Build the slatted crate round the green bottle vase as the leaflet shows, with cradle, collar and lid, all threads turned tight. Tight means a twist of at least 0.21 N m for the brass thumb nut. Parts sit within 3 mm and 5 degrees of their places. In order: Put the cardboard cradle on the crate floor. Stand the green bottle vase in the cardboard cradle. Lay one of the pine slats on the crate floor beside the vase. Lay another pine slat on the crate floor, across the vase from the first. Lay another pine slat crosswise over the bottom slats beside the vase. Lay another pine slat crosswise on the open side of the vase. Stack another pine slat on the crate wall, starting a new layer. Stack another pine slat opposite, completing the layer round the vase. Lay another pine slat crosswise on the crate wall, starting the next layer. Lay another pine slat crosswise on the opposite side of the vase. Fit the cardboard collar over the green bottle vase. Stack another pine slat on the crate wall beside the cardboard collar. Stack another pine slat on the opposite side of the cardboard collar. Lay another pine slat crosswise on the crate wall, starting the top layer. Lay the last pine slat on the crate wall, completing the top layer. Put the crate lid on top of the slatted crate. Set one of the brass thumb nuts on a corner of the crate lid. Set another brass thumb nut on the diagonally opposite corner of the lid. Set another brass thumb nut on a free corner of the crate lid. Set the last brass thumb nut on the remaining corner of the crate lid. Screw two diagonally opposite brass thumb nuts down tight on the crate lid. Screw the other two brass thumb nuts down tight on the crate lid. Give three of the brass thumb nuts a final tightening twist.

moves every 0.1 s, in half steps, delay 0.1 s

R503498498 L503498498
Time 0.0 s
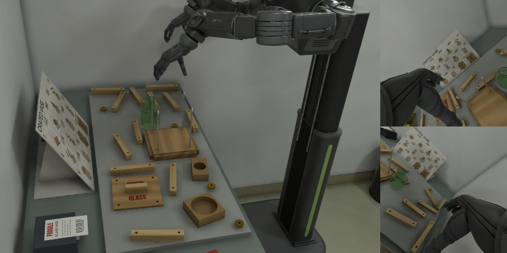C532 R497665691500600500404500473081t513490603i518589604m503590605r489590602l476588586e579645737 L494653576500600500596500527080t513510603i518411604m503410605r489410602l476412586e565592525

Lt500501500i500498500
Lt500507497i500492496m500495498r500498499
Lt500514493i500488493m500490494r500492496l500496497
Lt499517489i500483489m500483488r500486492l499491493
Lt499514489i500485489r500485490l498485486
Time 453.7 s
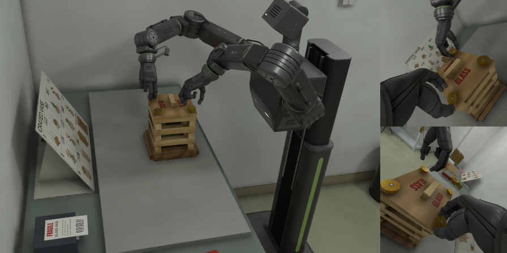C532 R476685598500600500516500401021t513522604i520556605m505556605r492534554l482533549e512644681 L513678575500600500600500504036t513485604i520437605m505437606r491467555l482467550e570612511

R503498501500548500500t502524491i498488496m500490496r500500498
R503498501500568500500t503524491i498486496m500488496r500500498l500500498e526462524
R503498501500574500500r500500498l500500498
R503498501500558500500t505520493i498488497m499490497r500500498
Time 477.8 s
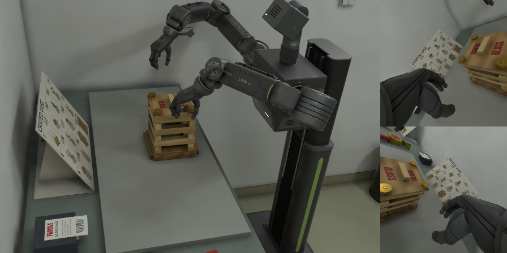C532 R482671635500600500424500435038t513514604i520565606m505564605r492534555l482533550e539641712 L508671538500600500598500482038t513486604i520435605m505436606r492467555l482467550e589630485

done
